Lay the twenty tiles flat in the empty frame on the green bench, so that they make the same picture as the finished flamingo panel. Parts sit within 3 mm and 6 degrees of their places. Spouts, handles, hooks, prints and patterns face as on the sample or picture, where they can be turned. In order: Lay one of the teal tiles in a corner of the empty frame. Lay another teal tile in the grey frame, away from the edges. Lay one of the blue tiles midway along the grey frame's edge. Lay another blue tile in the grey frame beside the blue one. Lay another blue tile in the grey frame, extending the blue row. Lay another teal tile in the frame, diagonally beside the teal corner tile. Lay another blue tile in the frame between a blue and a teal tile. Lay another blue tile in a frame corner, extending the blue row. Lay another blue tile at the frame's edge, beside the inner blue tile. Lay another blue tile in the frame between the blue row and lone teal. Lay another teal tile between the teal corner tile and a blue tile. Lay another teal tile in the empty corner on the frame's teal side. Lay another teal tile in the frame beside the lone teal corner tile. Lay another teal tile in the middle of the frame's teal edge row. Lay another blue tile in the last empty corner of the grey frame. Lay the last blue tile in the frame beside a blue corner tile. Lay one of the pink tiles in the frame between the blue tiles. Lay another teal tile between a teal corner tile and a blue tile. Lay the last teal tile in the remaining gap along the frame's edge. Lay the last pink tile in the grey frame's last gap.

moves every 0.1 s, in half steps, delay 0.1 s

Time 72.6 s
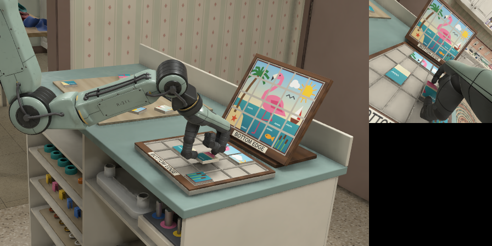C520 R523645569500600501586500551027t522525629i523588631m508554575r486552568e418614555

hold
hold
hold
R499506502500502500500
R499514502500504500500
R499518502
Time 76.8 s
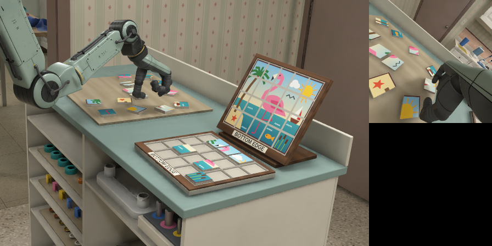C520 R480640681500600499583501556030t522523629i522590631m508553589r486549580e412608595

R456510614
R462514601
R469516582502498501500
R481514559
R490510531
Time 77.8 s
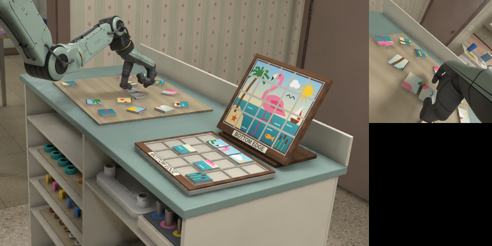C520 R468645712500600500581500558030t522523629i522590631m508553589r486549580e412599613

R501510498500498500500
R502520497
R502526497
R503524499
R500518500
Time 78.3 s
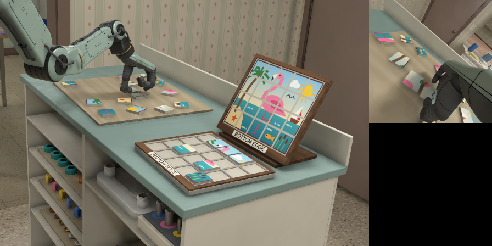C520 R468650712500600500581500559030t522523629i522590631m508553589r486549580e412599612

R500512500
hold
hold
hold
Rt500503500i501497500
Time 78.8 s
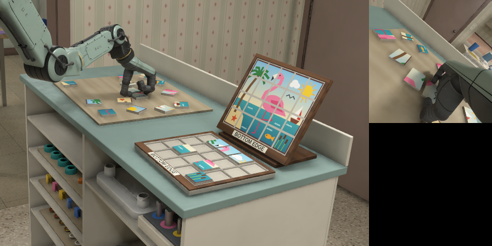C520 R468652712500600500581500559030t522523629i522590631m508553589r486549580e412599612

Rt500505500i501495500
Ri501495500
Rt499500500i500498499r500500499
Rt500502499i500497498m500500498r500500498
Rt500504498i500495498m500500496r500500496
R500498500
R500490500m500500497r500501497
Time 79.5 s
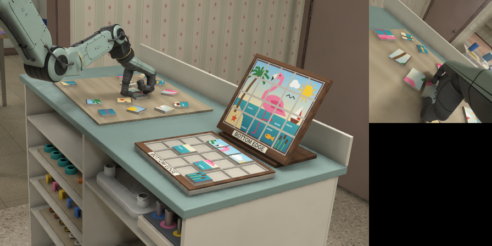C520 R468652712500600500581500559027t522524629i522587630m508553586r486549576e412599612

R502480497501498498500t501505499i501494499m500500497r500501498
R504470493i501493498r500501497
R510464476500494500500t500506498m500500498
R521462454499486502500
R535468428499478502500t500508498i501492498m500500497r500500498
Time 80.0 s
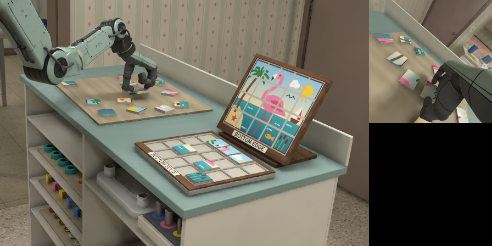C520 R471644706500600500577500563027t523525629i522587631m508553582r486550573e412602608

R547476404500472500500
R552486391500466500500t500509497i502491497m500500497r500501498
R554494388499464502500t500510497i502489497r500501498
R555500386499466502500
R556500384500466500500t500511497i501488496m500501498r500500498
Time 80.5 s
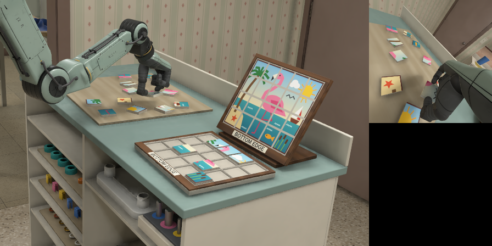C520 R485640678500600500555500584026t523525629i523587631m508553579r486551570e417609589

R555500383500464500500
R555500383499464502500
R555500386499466502500
R557502387497466501500t500512496m500500499r500501499
R555502386497466501500
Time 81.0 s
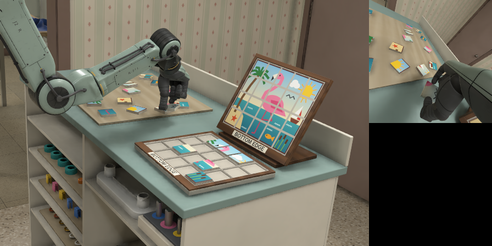C520 R500640647501600501524499597027t522525630i522587631m508554577r486551568e425609577

R556500384499466502500
R556500384499466502500
R556498384497466501500
R555500386497464501500
R555500386497464501500
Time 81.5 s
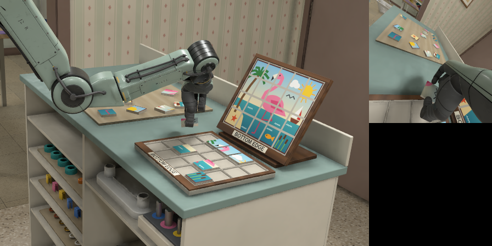C520 R515640615501600501491499600027t522525629i522587631m508554576r486552568e441603568

R555500386497466501500
R554502388497468501500
R551506397497470501500
R542510411497472501500
R538510422497476501500
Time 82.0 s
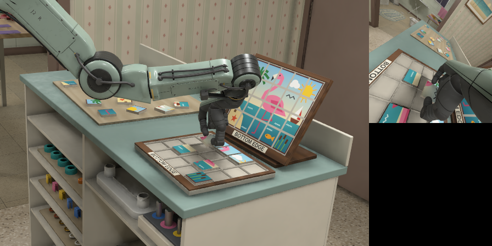C520 R530642586500600501462499592027t522525629i522587631m508554576r486552568e460588558

R533512434498480499500
R526512446498484499500
R515510464498488499500
R508506484
R502504497
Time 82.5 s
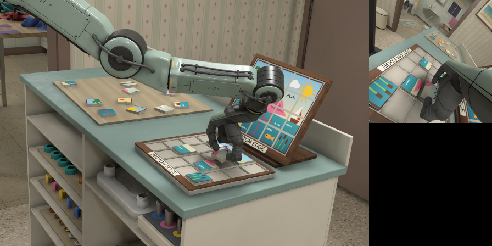C520 R535645574500600501450499586027t522525629i522587631m508554576r486552568e471575553

hold
hold
hold
R500508500
R501516503498498499500
